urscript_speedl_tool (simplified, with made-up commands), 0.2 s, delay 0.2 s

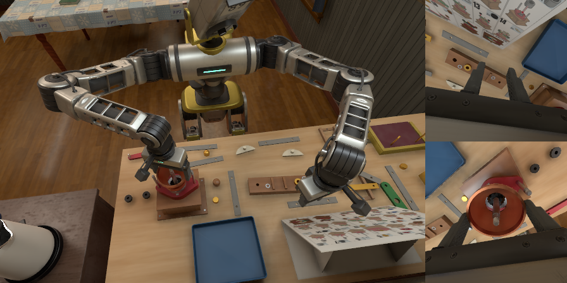R -153 621 322, 0 100 0, -97 0 26, 95. L 239 605 225, 0 100 0, -94 0 -35, 39. Base. Camera 827, -4 82 57, 100 4 0

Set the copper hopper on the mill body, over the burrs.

right: speedl(in_tool([-0.004, 0.003, 0.025, -0.02, -0.04, 0.00]), a=5)
right: rq_move(59)
left: speedl(in_tool([0.000, 0.000, 0.000, 0.00, 0.00, 0.00]), a=5)
left: rq_move(165)
set_base([0.000, 0.000, 0.00])
